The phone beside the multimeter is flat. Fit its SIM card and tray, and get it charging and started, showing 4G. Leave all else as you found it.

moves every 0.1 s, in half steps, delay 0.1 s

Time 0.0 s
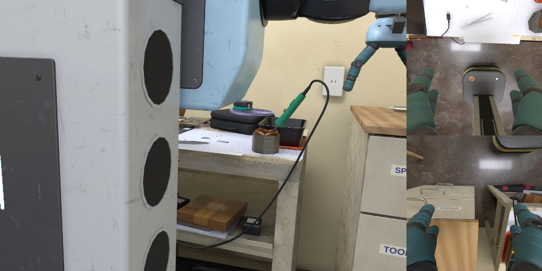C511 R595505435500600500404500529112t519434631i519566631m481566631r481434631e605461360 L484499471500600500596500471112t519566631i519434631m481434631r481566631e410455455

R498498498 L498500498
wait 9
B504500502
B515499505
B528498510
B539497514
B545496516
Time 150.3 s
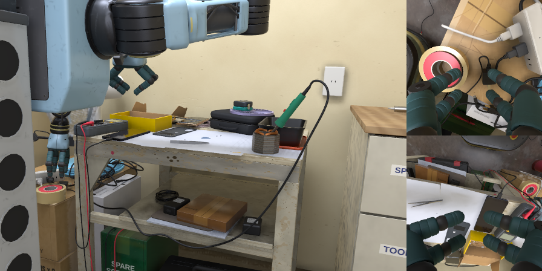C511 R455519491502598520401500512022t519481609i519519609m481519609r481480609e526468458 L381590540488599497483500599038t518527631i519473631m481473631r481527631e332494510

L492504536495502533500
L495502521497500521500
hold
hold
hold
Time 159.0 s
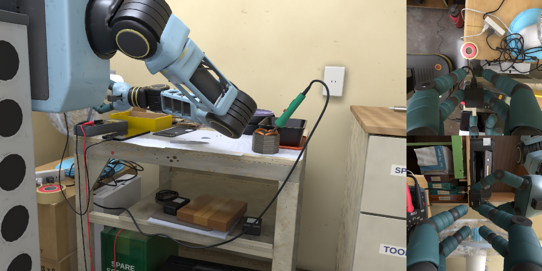C511 R417523523404503528497400501012t519484629i519512628m481513628r481488628e518523448 L398520524482598508528498596022t518519631i519481631m481480631r481520631e332465509

R469498507 Lr500479492
hold
R492498501 Lm500521492
hold
hold
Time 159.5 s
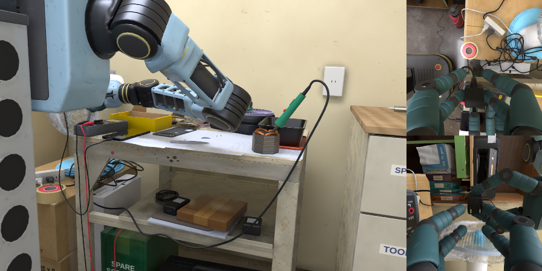C511 R411523525405508529492400502024t519480631i519520631m481520631r481480631e516520453 L398520524482598508528498596022t518519631i519481631m481480631r481520631e332465509

Lr500478491
Rt500505500i500495500m500495500r500505500 Lm500521491
Lm500522491
Rt500505500i500495500m500495500r500505500
Rt500505500i500495500m500494500r500505500
Rt500505500i500495500m500495500r500505500 Lr500477491
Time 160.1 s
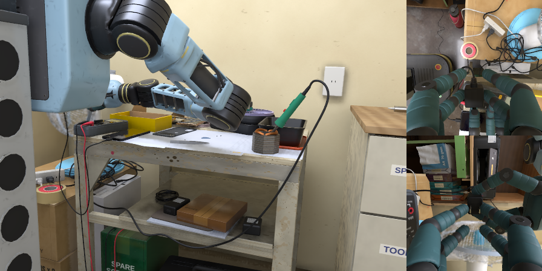C511 R411523525405508529492400501015t519485631i519516631m481515631r481485631e516520453 L398520524482598508528498596022t518519631i519481631m481480631r481520631e332465509

Rt500501499i500498499m500498499r500501499
Rt500509495i500484493m500486493r500514493
Rt500518490i500471483m500474484r500526484
Rt500524487i500464476m500468478r500532478 Lm500523490
Rm500473481r500527481 Lr500476490
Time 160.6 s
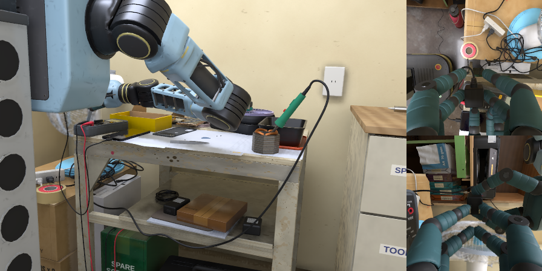C511 R411523525405508529492400502008t519489630i519513631m481505627r481495627e516520453 L398520524482598508528498596022t518519631i519481631m481480631r481520631e332465509

hold
Ri500464476r500526482
hold
Lm500524490
hold
Lt500512500i500488500m500512493r500488493
Lm500510494r500490494
Lm500508494r500491494
Lm500506496r500493496
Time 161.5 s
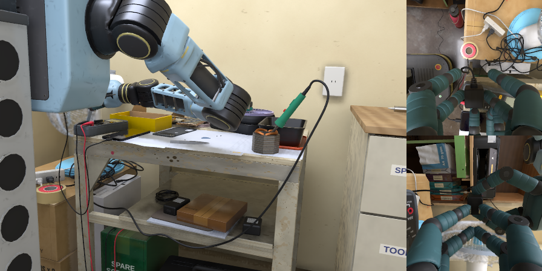C511 R411523525405508529493400502007t519489629i519513630m481505627r481495627e516520453 L398520524482598508528498596040t518529631i519472631m481479630r481521630e332465509

Lm500505497r500495497
Lm500503498r500497498
Lm500501499r500499499
Lm500499500r500501500
Lm500498501r500502501
Lm500497501r500503501
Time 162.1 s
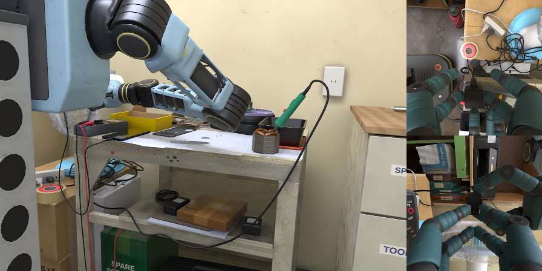C511 R411523525405508529493400502007t519489629i519513630m481505627r481495627e516520453 L398520524482598508528498596045t518531631i519469631m481478628r481522629e332465509

Lm500494502r500505502
Lm500493502r500507502
hold
Lm500496501r500505501
R500498498496500501500
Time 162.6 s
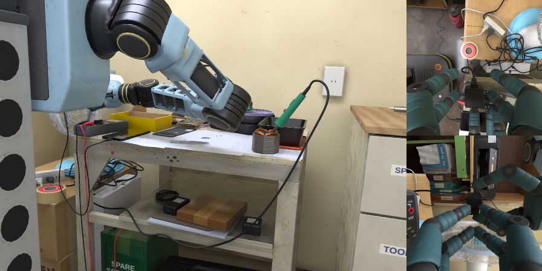C511 R411523525405508529492400502007t519489629i519513630m481505627r481495627e516520453 L398520524482598508528498596045t518531631i519469631m481471631r481529631e332465509

R500502498483500505500
R500504498465502512500e503494504
R500508498444502519500
R499512496427504526500
R499514492410504533500
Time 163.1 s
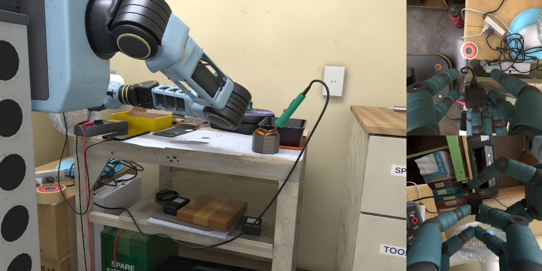C511 R411524525404507528500403524007t519489629i519513630m481505627r481495627e516519454 L398520524482598508528498596045t518531631i519469631m481469631r481531631e332465509

R498516488397504537500
R498514486389504540500e496514490
R495512485389504540500e494520485
R495508485397504537500e493522483
R495506485406504533500t500521489i500464475e495518485
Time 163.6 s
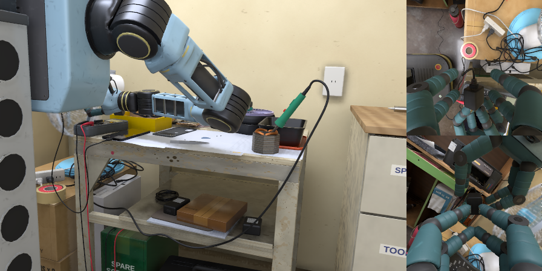C511 R410527523404502528523450584007t519489629i519513630m481505627r481495627e516521452 L398520524482598508528498596045t518531631i519469631m481469631r481531631e332465509

R496504486421504527500e495518485
R496502488439502522500
R497500492462502514500
hold
hold
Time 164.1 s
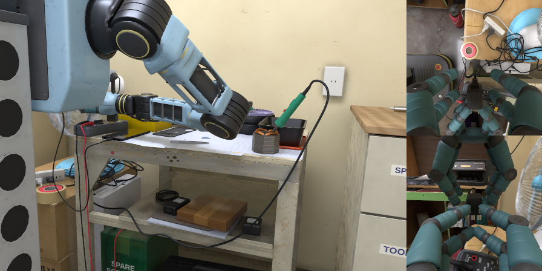C511 R410528521404500529529499596007t519489630i519513630m481505627r481495627e515524450 L398520524482598508528498596045t518531631i519469631m481469631r481531631e332465509

hold
hold
L498500498497500494500t500495500i500505500m500505500r500495500
L496500501494500489500
L494500501493500483500i500505500m500505500r500495500
L494500503493500481500i500503499m500503499r500496499
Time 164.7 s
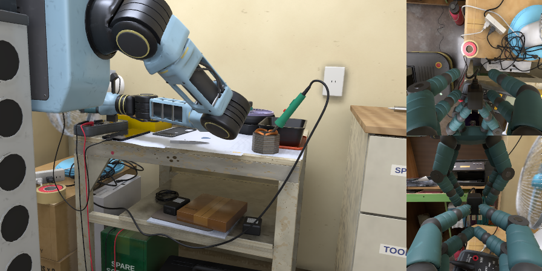C511 R410528521404500529529500596007t519489630i519513630m481505627r481495627e515524450 L398520524486599506528499596038t518527631i519473631m481473631r481528631e331466509

L496500503493500479500t500492498i500514496m500514496r500486496
L494500503493500479500t500496500i500506499m500506499r500493499
L494502501493500481500t500489497i500517495m500517495r500483495
L494502501493500483500t500503501i500495502m500495502r500505502
L496500501496500486500t500504501m500493502r500507502
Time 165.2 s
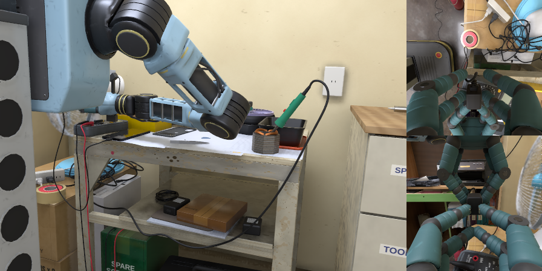C511 R409528521404500529529500596007t519489630i519513630m481505627r481495627e515524450 L397521525501600500528500596017t518518629i519485628m481482629r481518629e323469505

Lm500492502r500508502
R502498498 Lm500496501r500504501
L502498498500500500500m500499500r500501500
Lm500501500
hold
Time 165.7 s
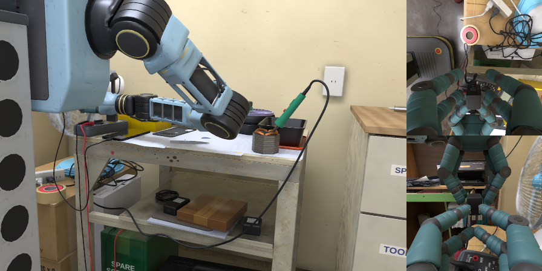C511 R410528521404500529529500596007t519489630i519513630m481505627r481495627e515524450 L396521525505600499528500596031t518524631i519477631m481475631r481525631e320470504

L500500498t500496500i500505500m500505500r500494500
Lm500505500
Lt500496500i500505500m500505500
Lt500496500i500505500m500505500r500494500
Lt500496500i500504500m500505500
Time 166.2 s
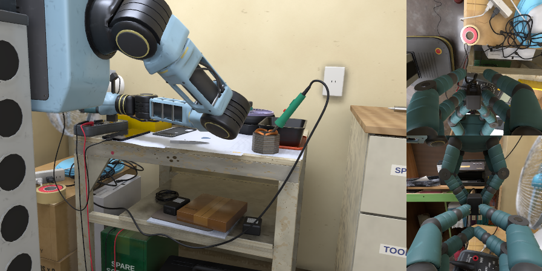C511 R410528521404500529529500596007t519489630i519513630m481505627r481495627e515524450 L396521525505600499528500596023t518520631i519481631m481480631r481519631e321470504

Lt500496500m500501500r500499500
Lt500494498i500510496m500512496r500488496
Lt500486493i500524488m500526487r500474487
Lt500480489i500532480m500537478r500464478
Lt500484492i500525485m500535480r500465480
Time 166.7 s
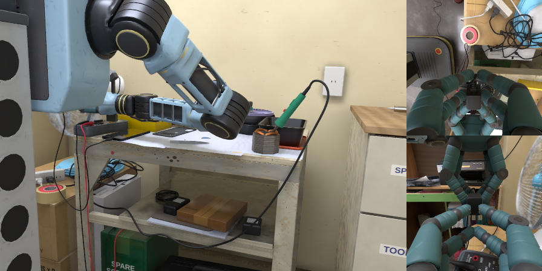C511 R410528521404500529529500596007t519489630i519513630m481505627r481495627e515524450 L396521525505600499528500596000t518510628i519494627m481483631r481517631e321470504

Lt500489495i500518490m500530485r500470485
Lt500487494i500521488m500533482r500467482
hold
Lm500533483
Rt500516492i500471482m500479487r500521487 Lt500487494i500520488m500532483r500468483
Rt500505498i500489496m500493497r500507497 Li500519489m500531484
Rt500499500i500501500m500501500r500499500 Lt500488495r500469484
Rt500497500i500503500m500503500r500497500
Rt500496500i500505500m500505500r500495500 Li500518490m500530485r500470485
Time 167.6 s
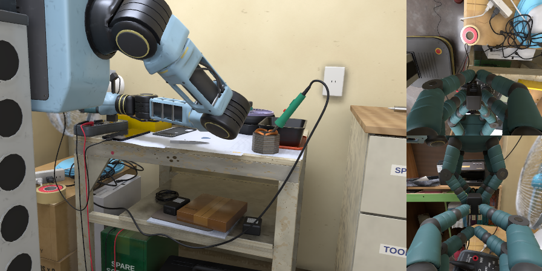C511 R410528521404500529529500596011t519487630i519514631m481507628r481493628e515524449 L396521525505600499528500596000t518510628i519494627m481483631r481517631e321470504

Rt500491501i500508500m500511502r500490502 Lt500489495i500517490r500471485
Rm500512502r500489502 Lt500490496i500516492m500528487r500472487
Ri500504500m500510502r500490502 Lt500491496i500515492m500526488r500473487
Rm500507501r500493502 Li500514493r500474488
Rm500504501 Lt500492497i500513493m500524489r500475489
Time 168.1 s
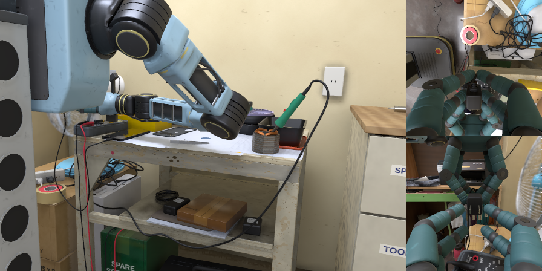C511 R410528521404500529529500596027t519478631i519522631m481519630r481482630e515524449 L396521525505600499528500596000t518510628i519494628m481483631r481517631e321470504

Rr500497501 Lt500493497i500512494m500523490r500476490
Li500511495m500522491r500477491
Lt500494498i500510495r500478491
Li500510496m500521492
Lt500495498i500509496m500520492r500480491
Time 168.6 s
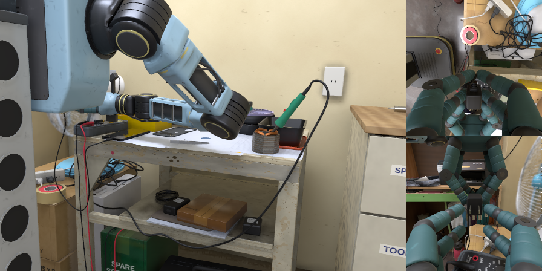C511 R410528521404500529529500596028t519478631i519522631m481521631r481478631e515524449 L396521525505600499528500596000t518510628i519494628m481483631r481517632e321470504

Lt500496499i500508497m500519493r500481493
Lt500497499i500506498m500517494r500483494
R515496494 Lt500498500i500504499m500515495r500485495
R540494485 Lt500499500i500502499m500513496r500486495
R566484479508498497500 L486500502500492500500t500500501i500501500m500511497r500488496
R583472475523498490500 L461502510500476500500t500501500i500499500m500510497r500490497
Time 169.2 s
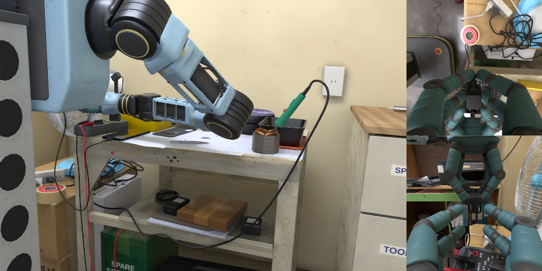C511 R413527519404500529529500596028t519478631i519522631m481521631r481478631e517524448 L396521525505600499528500596001t518511629i519494628m481482632r481517632e321470504

R582460479542498483500 L448514516500458500500t500501501i500498501m500509498r500491498
R568450483561496476500 L453534520500440500500t500502501i500497501m500508498r500492498
R553446489574496472500e529474479 L468552517500428500500m500507498
R546444495580494469500 L482562517500422500500i500497501r500493498
R542448495582492467500 L488564514502422500500t500502501i500494502m500504499r500497499e495510497
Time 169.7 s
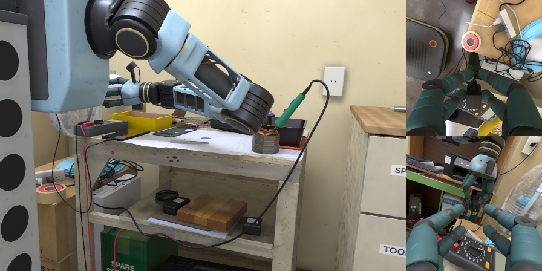C511 R428518516404504528524461589028t519478631i519522631m481521631r481478631e526519439 L388527529506600500491500600005t518513631i519491629m481482632r481518632e315473499

R542456495581490465500 L490564514502422500500r500496498
R540464496579488463500 L490564512502420500500m500505498
R542474495577486461500 L488564514502420500500t500501500m500506498r500495498
R540480496577484461500e512478498 L488564514502420498500r500494498
R540486496577482459500 L488564514502422498500i500499500m500507498r500493498
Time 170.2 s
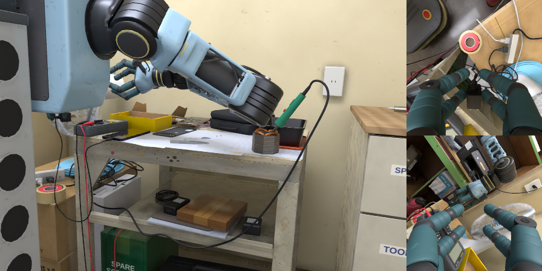C511 R437511515404514525501414552028t519478631i519522631m481521631r481478631e530515437 L386542532504600504437500578013t518515631i519486631m481482632r481518632e314477499

R540490496574480458500 L490564516502420500500
R538494496572476456500 L491568518500420500500m500508498r500492498
R538498496570472454500 L492572524502420500500m500508497r500491497
R538502496568468455500 L491574530502422500500m500509497
R538504496565466453500 L494578535502422500500r500490497
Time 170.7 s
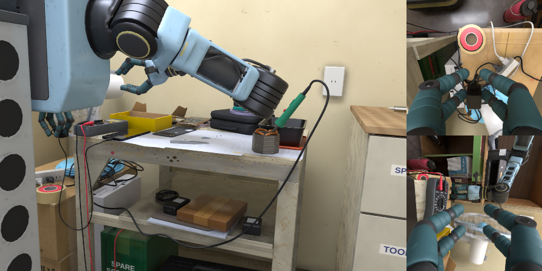C511 R446510515407531521467405498028t519478631i519522631m481521631r481478631e532510437 L384557537501600506404500529014t518515631i519485631m481482632r481518632e316481501

R536506496563464451500e505476515 L492582540502420500500m500510497
R532506497556466457500e505476515 L494574535502428500500r500489497
R526506496543470465500 L499558529502444500500m500511496
R520504497530476473500 L502542522502460500500r500489496e512564498
R515504495525480478500 L503534520502468500500m500512496r500488496e502612475
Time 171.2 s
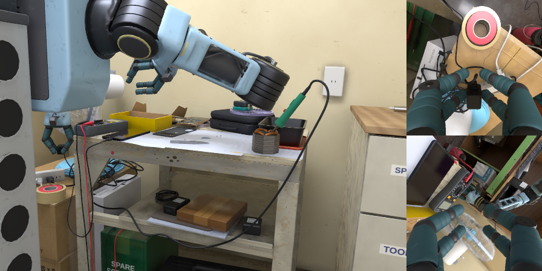C511 R453512514416551517448430452028t519478631i519522631m481521631r481478631e533506440 L382572544498600506402499479014t518515631i519485631m481482632r481518632e322487505

R514504496523482480500 L497534517502468500500e503642457
R516506497526474476500 L491546522504462499500m500513496r500487496e519656444
R522508497533462466500 L486570529504452499500m500513495r500487495e546662436
R528510498538452457500 L484594527502452502500m500514495r500486495e560638442
R532512497541444451500 L485606519500462502500e556596459
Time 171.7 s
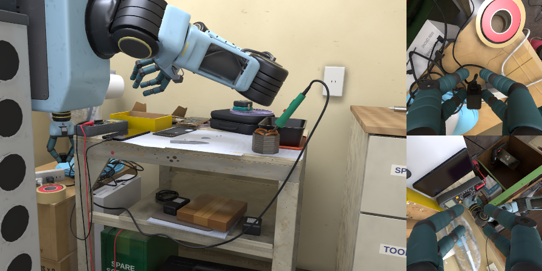C511 R457513514424564512449452429028t519478631i519522631m481521631r481478631e533504442 L383582550497600507412501453014t518515631i519485631m481482632r481518632e325514498

R532512497540440449500 L489596510500478502500m500515495r500485495
R532514497538440449500 L495572507502488500500m500515494
R528512496535444454500 L499546504r500485494
R524510496530452461500 L498522502m500516494r500484494
R517506495522466470500
